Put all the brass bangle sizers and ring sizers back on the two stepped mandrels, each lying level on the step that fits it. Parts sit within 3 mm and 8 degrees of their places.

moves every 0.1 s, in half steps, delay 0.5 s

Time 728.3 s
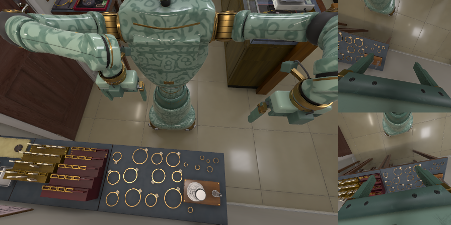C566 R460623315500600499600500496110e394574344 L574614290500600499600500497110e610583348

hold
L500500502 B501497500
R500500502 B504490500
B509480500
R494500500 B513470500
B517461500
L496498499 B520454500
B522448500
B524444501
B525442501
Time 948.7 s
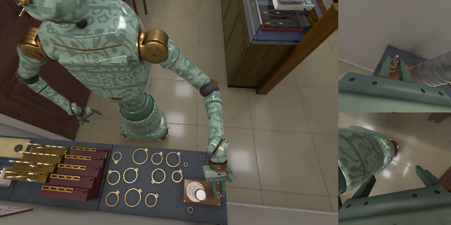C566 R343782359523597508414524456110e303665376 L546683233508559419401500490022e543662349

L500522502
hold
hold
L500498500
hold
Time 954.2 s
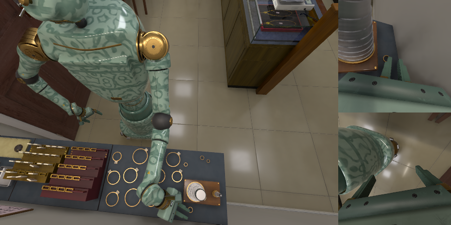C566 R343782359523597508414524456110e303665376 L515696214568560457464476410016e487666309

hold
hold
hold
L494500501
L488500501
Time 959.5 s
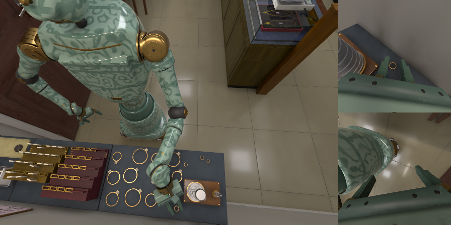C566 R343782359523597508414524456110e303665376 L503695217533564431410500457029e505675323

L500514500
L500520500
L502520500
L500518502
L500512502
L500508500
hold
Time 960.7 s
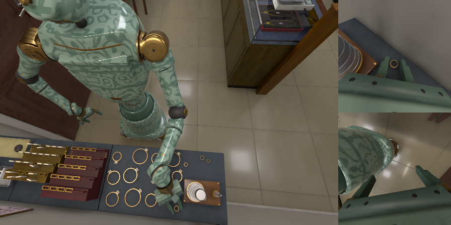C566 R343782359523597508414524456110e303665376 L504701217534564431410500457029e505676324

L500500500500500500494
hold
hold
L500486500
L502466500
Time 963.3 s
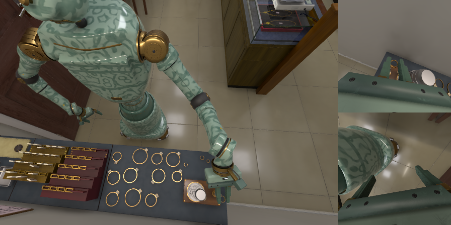C566 R343782359523597508414524456110e303665376 L544663231510565424401500487020e532666334

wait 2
L497512497
L496526493
L497540495
L500544498
L500542500e486516510
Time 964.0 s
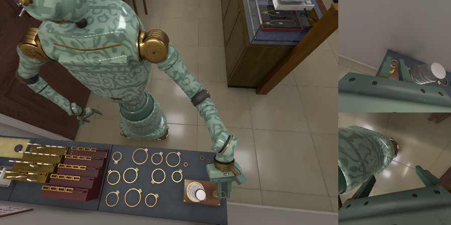C566 R343782359523597508414524456110e303665376 L546668234508564424401500490020e533668339

L500534500e487514507
L500526500e491510506
L500522502
L499518502
L499516502e508498508
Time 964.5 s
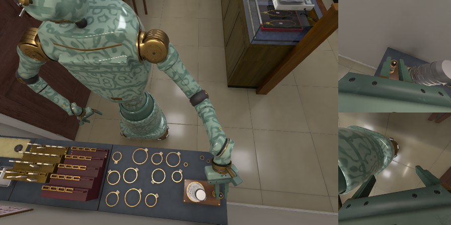C566 R343782359523597508414524456110e303665376 L546674233507564424401500490020e531670340

L500514500e515494509
L500510500e514492507
L500506500
hold
hold
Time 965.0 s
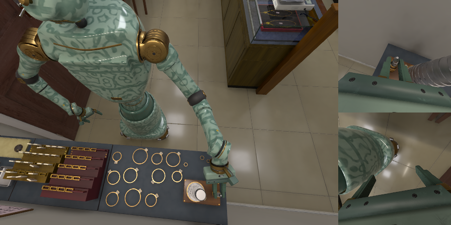C566 R343782359523597508414524456110e303665376 L546683233507564424401500490020e529673342

hold
hold
L500498502500500500510
L500498502500500500508
hold
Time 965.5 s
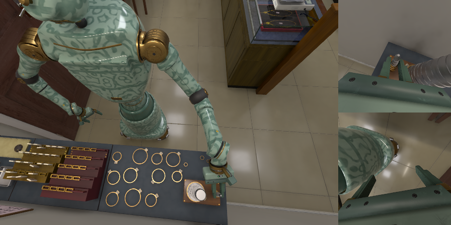C566 R343782359523597508414524456110e303665376 L546685232508564424401500490020e531671343

L500500500
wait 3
L499496513
L497494528
L494492551
L492492572500498500500e510512565
L487494586500492500500e499520577
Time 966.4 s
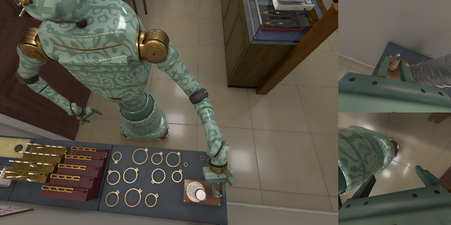C566 R343782359523597508414524456110e303665376 L546685233508564424401500490028e531671343

L482502593500488500500e488524582
L478510590502482500500e471530580
L472518585502480500500e457532573
L474524575500484500500e458528569
L477528564500490500500e463520565
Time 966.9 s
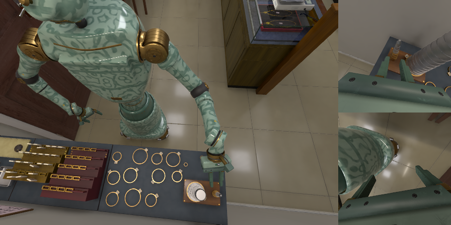C566 R343782359523597508414524456110e303665376 L544684245509564424401500488028e533673353

L484534543e471512549
L492534525
L497528511
L499518502
L500510500
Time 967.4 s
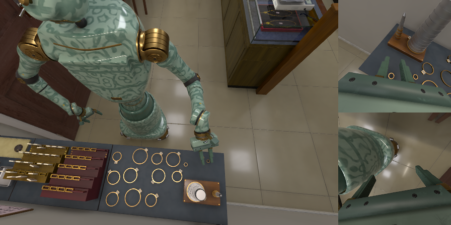C566 R343783359523597508414524456110e303665376 L538688267520564426403500474028e525680374

hold
hold
hold
hold
L500506500
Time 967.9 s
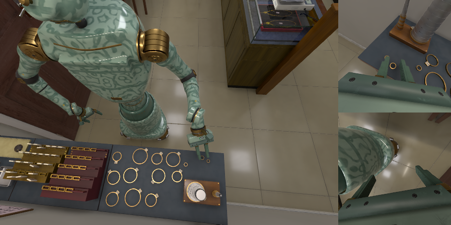C566 R343782359523597508414524456110e303665376 L536695272521564426404500473028e520682382

L500516498
L500522498
L500522500
L500520500
L500514500e488506501
L500508500e490506501
Le496502499
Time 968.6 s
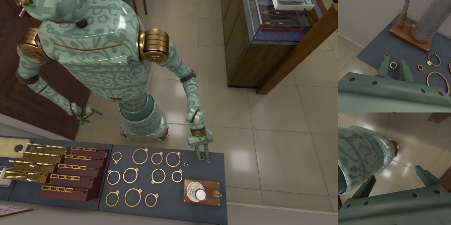C566 R343782359523597508414524456110e303665376 L536698272521564426404500473028e520682382

hold
L500500500500498500494
hold
hold
L500498502500500500494
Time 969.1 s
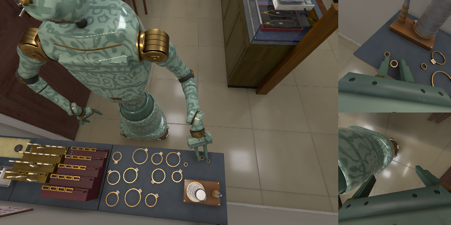C566 R343782359523597508414524456110e303665376 L536702271521564426404500473028e518683383

hold
L500500500500500500494
hold
hold
hold
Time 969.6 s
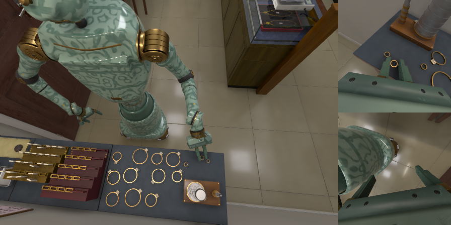C566 R343782359523597508414524456110e303665376 L536702271521564426404500473018e517684382

hold
L500484500
L502466493500502500500
L508446473500506500500
L514432449500508500500e548482436
L519428429500510500500e549476415
L521428420500512500500e549468407
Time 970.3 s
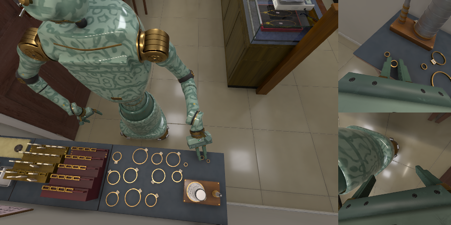C566 R343782359523597508414524456110e303665376 L536702271521564426404500473019e517684382

L522428418500512500500e547460408
L521428420500510500500e539454410
L519430427500510500500e531454420
L517436436498510500500e523456430
L515456445498508500500e512466443
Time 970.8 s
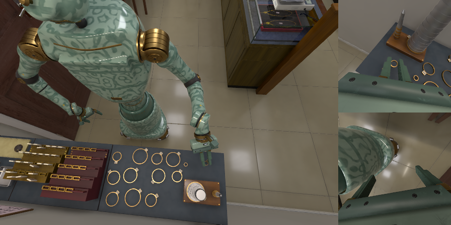C566 R343782359523597508414524456110e303665376 L538687262517564425402500478019e527680370

L513478453e501478456
L509500469500502500500e496492474
L504510484
L501510496
hold
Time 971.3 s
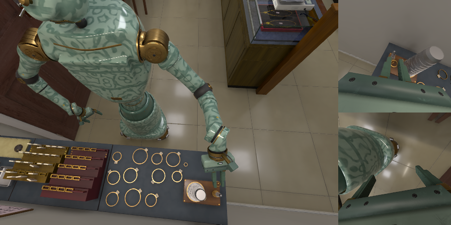C566 R343782359523597508414524456110e303665376 L544669241509564424401500488019e537668347

L498500500
hold
hold
hold
L499508496
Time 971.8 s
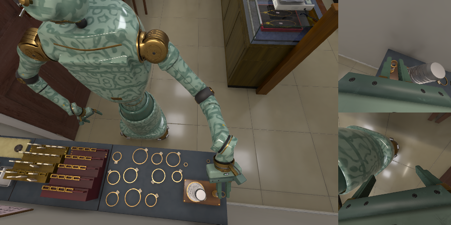C566 R343782359523597508414524456110e303665376 L546668234508564424401500490019e537665340

L496518491
L498530492
L500536498
L500534502
L500528502e487514507
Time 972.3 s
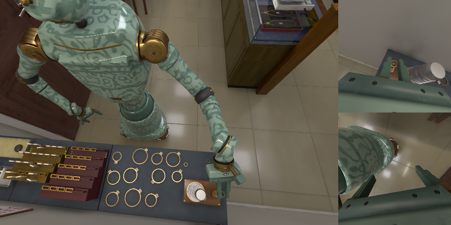C566 R343782359523597508414524456110e303665376 L546668234508564424401500490019e537665340

L498522500
L498520500
L500518500
L500516500
L500518500
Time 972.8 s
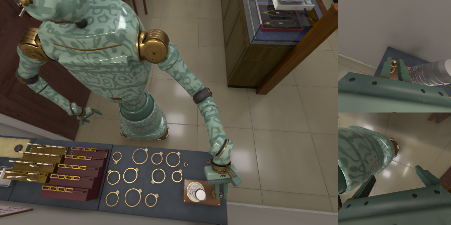C566 R343782359523597508414524456110e303665376 L546676232508564424401500490019e535667341

L500522500
L500522500
hold
hold
L500518500
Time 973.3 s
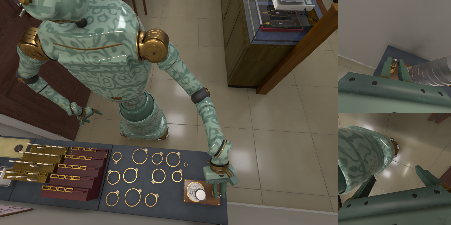C566 R342782359523597508414524456110e303665376 L546679232508563423401500490019e533669342

hold
hold
L500512500
L500506500
L500500500
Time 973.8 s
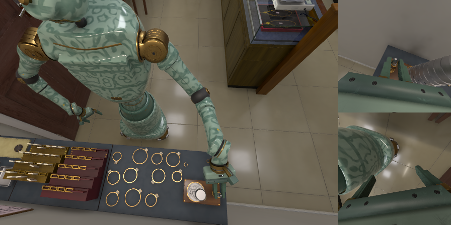C566 R343783359523597508414524456110e303665376 L546680232508563423401500490019e533670343

L500496500
L500492500500500500500
hold
L500494500
hold
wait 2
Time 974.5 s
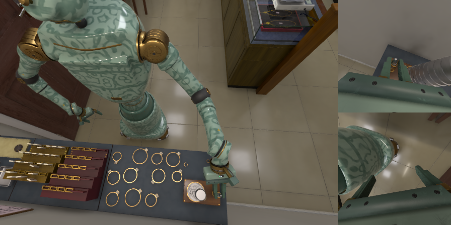C566 R343782359523597508414524456110e303665376 L546680232508565424401500490019e533669342

hold
L500500502
L501500504
hold
L502500501
L502502501
L500504502
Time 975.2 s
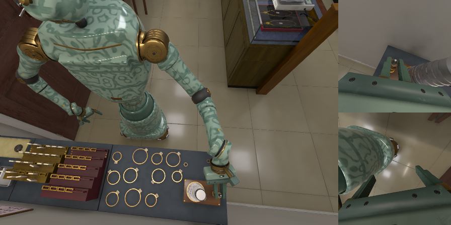C566 R343782359523597508414524456110e303665376 L546679232508564424401500490019e534669342

L500506502
L500508500
L500508500
L500512502
L500514502
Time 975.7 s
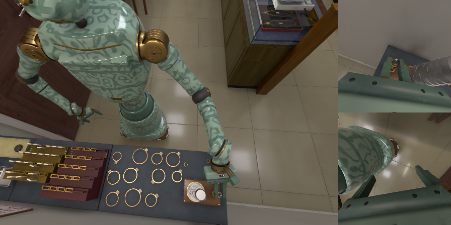C566 R343782359523597508414524456110e303665376 L546679233508564424401500490019e534669343

L500516502
hold
hold
hold
hold
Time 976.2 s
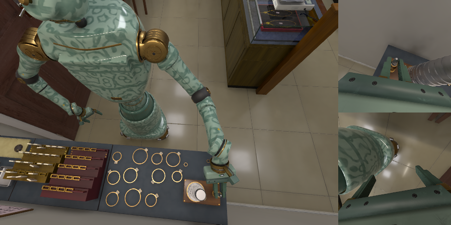C566 R343782359523597508414524456110e303665376 L546680233508563423401500490019e534669343

hold
L500510500e495504495
L500506500e495502495
L500500500e499500496
L500496500
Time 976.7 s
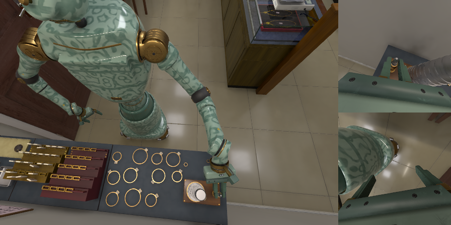C566 R343783359523597508414524456110e303665376 L546680233508563422401500490019e534669344

L500494500
L500492500
hold
hold
hold
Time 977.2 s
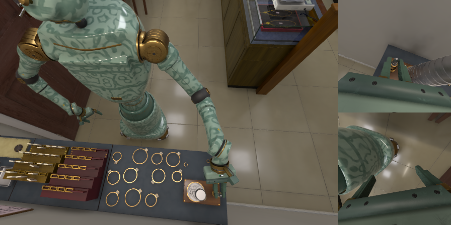C566 R343782359523597508414524456110e303665376 L546680233508564424401500490019e533670343

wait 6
L500502500
L500504500
L499506502
L499508502
L500508500
L500510500
L500514500
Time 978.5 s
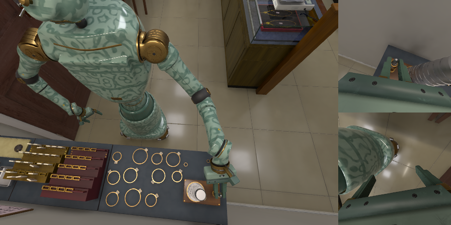C566 R343782359523597508414524456110e303665376 L546679233508564424401500490019e534669342

L500516500
hold
L500510502
hold
hold
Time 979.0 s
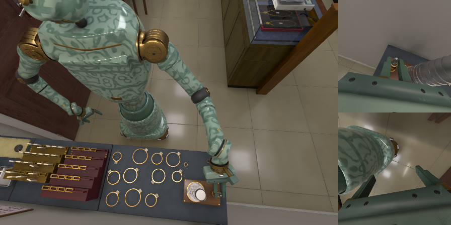C566 R343782359523597508414524456110e303665376 L546680233508563423401500490019e533670343

hold
L500506502502500500510
L500506502502500500508
hold
hold
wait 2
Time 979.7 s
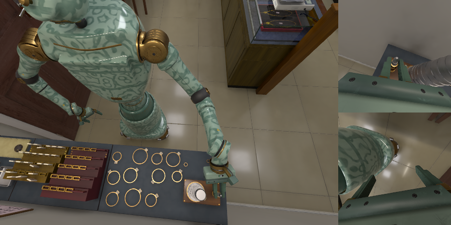C566 R343782359523597508414524456110e303665376 L546682233508564423401500490019e533670343

L499496513
L495490530
L485488555e506512548
L471490573500498500500e499520562
L449502577500494502500e483530564
L431516571500490502500e467538558
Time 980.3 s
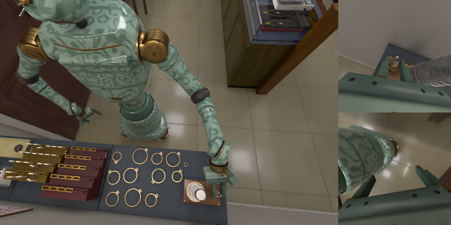C566 R343782359523597508414524456110e303665376 L546682233508564424401500490027e533670343

L420526559500490500500e455540551
L416532552500494500500e449540544
L421534547500496500500e448534540
L432534542e454528539
L452534529
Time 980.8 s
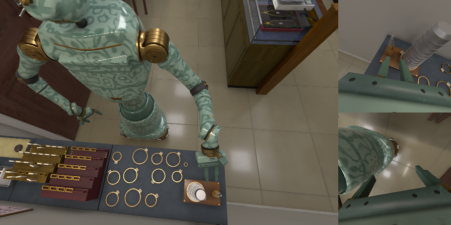C566 R343782359523597508414524456110e303665376 L538681249510564424401500487027e533674356

L470538518
L486532510
L497520503
L498510500
hold
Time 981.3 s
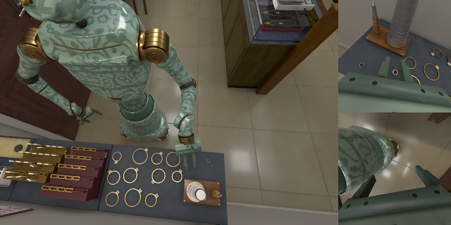C566 R343782359523597508414524456110e303665376 L518690262514564424402500482027e520684368

L500500500500498500500
hold
hold
L500506502
L502514501
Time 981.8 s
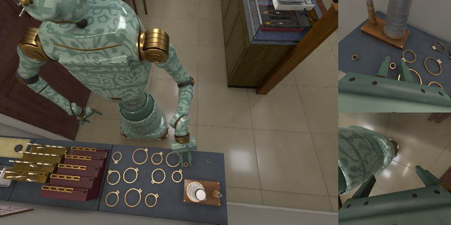C566 R343782359523597508414524456110e303665376 L515696263514564424402500482027e517685373

L502520500
L500520500
L500516500e493502506
L500512502e493502504
L500508502e497500503
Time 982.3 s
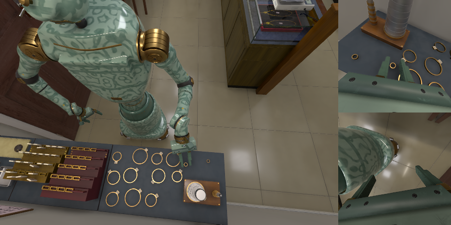C566 R343782359523597508414524456110e303665376 L515697264515564424402500481027e517685373

L500504500
hold
hold
L500500500500500500494
hold
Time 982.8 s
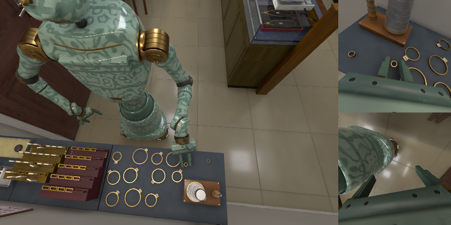C566 R343782359523597508414524456110e303665376 L515701263515564424402500481027e516686375

L500498500500500500494
hold
L500500502500500500494
L500500502
hold
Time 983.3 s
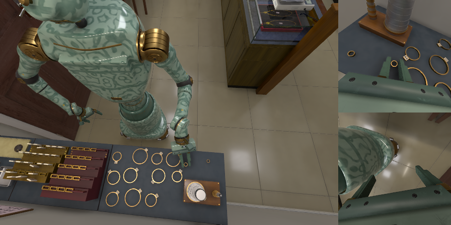C566 R343782359523597508414524456110e303665376 L515702263515564424402500481021e516686375

hold
L500486500
L503470497
L520450491500502500500e523492476
L539436482500504500500e539482465
L553430472500506500500e551472456
